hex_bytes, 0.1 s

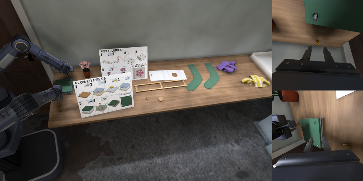R -493 1089 781, -12 75 65, 13 66 -74, 30. L -506 1111 1034, -19 75 63, -96 -1 -28, 40. Base. Camera 1172, 7 79 60, 100 -9 0

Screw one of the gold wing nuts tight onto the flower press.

800800800800800800BA17E880585A800800800A1F800800800
